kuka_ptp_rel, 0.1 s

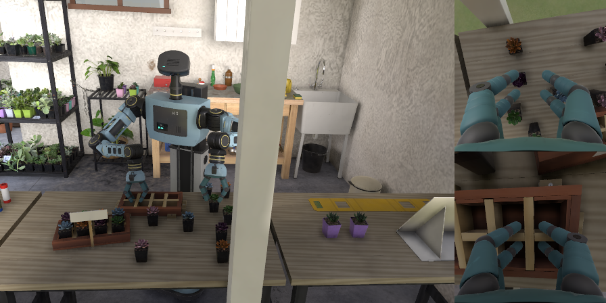R joints 50 22 -67 107 -135 90 -42, 442 8 43, 24 18 -95, 42 -91 -7, 26, tips 19 -21 131, 19 21 131, -19 21 131, -19 -21 131. L joints 83 76 -72 100 -103 83 -51, 531 424 203, 36 9 -93, 27 -96 1, 34, tips 19 25 131, 19 -25 131, -19 -25 131, -19 25 131. Torso joints 669. Base. Camera 1606 856 886, -87 -31 -39, -36 93 5

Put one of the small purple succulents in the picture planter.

R: PTP_REL {A1 0.91, A2 2.22, A3 2.05, A4 2.23, A5 2.13, A6 1.73, A7 0.30}
R: GRIP(26.1)
L: PTP_REL {A1 -0.86, A2 0.43, A3 -0.39, A4 0.20, A5 -0.40, A6 -0.95, A7 0.71}
L: GRIP(41.0)
L: SET_thumb({thumb_x 0.0, thumb_y 2.4, thumb_z 0.0})
L: SET_index({index_x 0.0, index_y -1.4, index_z 0.0})
L: SET_middle({middle_x 0.0, middle_y -2.7, middle_z 0.1})
L: SET_ring({ring_x 0.0, ring_y 2.7, ring_z 0.0})
